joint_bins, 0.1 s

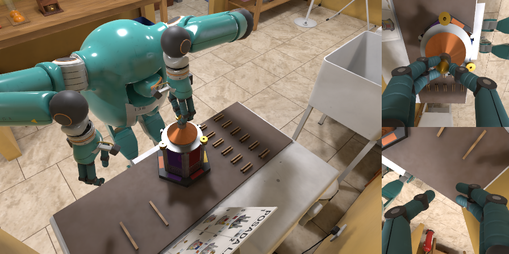R joints 126 96 -87 115 113 -94 97, 413 -315 204, 0 0 -100, 64 -77 0, 34, tips 0 -26 146, 12 25 146, -12 25 147. L joints 131 36 -70 89 -69 99 -101, 427 -45 253, 5 -1 -100, -99 10 -5, 10, tips 0 12 145, 12 -16 146, -12 -15 146. Torso joints 428. Base. Camera 847 -362 777, -51 44 -74, 65 76 0

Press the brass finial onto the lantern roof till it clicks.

128 128 128 128 128 128 128 69 128 128 128 128 128 128 128 128 128 128 128 128 128 128 128 128 0 128 128 128 128 128 128 128 128 128 128 128 128 128
